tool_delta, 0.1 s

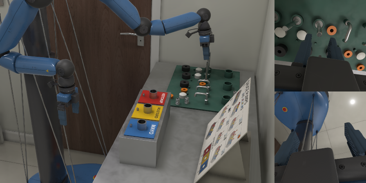R -284 833 1339, 0 100 0, -35 0 -94, 94. L 380 757 1838, 16 99 -5, -25 0 -97, 34. Base. Camera 925, 0 47 88, 100 -1 0

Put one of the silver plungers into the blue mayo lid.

R500500500 L500499512500500500500 B500500500
